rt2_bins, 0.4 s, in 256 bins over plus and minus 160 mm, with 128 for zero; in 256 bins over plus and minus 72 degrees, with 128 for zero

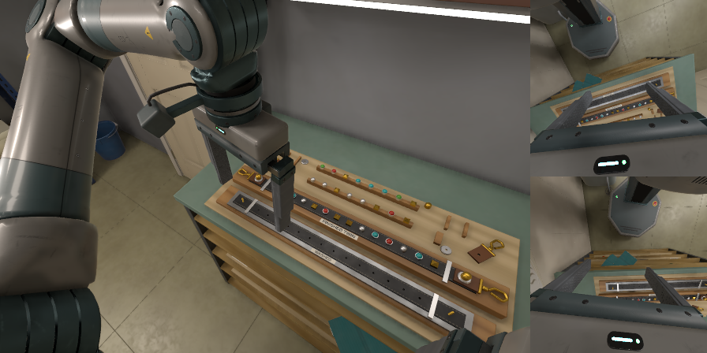R 340 -129 316, 0 1 -100, 0 100 1, 128. L 376 225 335, 0 1 -100, 0 100 1, 128. Base. Camera 233 10 666, 42 52 -74, 71 -70 -8

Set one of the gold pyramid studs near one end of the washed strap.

0 129 131 128 128 128 128 0 129 131 127 128 128 128 0 147 198 137
